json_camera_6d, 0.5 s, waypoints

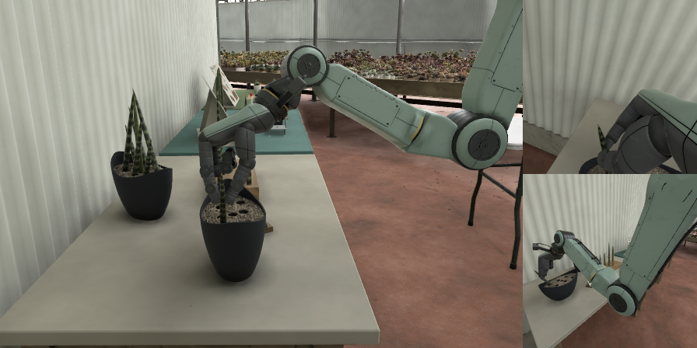R -66 34 762, -7 100 -6, -100 -7 4, 0, tips 20 43 148, 22 65 150, 8 54 76, -14 52 67. Base. Camera 437, -2 -96 -29
{"arm": {"position": [-0.066, 0.034, 0.762], "rotation": [-0.037, -0.061, -0.997, -0.997, -0.069, 0.041], "gripper": 0.000, "thumb": [0.020, 0.043, 0.148], "index": [0.022, 0.065, 0.150], "middle": [0.008, 0.054, 0.076], "ring": [-0.014, 0.052, 0.067]}, "base": [0.000, 0.000, 0.000]}

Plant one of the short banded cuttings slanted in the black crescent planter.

{"arm": {"position": [-0.066, 0.048, 0.774], "rotation": [-0.039, -0.059, -0.998, -0.997, -0.069, 0.043], "gripper": 0.000, "thumb": [0.021, 0.055, 0.144], "index": [0.024, 0.054, 0.146], "middle": [0.008, 0.054, 0.076], "ring": [-0.014, 0.052, 0.067]}, "base": [0.000, 0.000, 0.000]}
